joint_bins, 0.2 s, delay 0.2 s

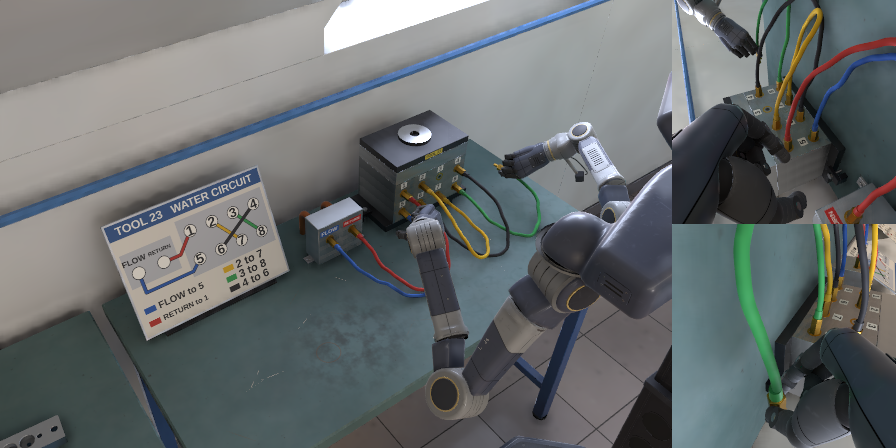R joints 22 40 10 53 50 -80 -153, 655 -308 61, 81 3 -58, -12 99 -12, 3, tips 15 33 124, 16 59 126, 7 44 66, -9 40 58, -21 40 53. L joints 72 38 -76 113 59 -61 -91, 515 179 178, 81 6 -58, 0 99 12, 18, tips 15 -23 124, 16 -70 126, 6 -43 74, -10 -40 66, -22 -39 60. Torso joints 656. Base. Camera -332 969 1220, 61 -42 -67, -57 -82 0

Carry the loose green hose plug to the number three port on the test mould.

115 112 125 168 124 127 157 0 129 133 125 129 124 125 128 129 127 128 128 128 128 129 127 123 128 129 127 124 129 132 49 128 128 128 128 128 128 128 128 128 128 128 128 128 128 128 128 128 128 128
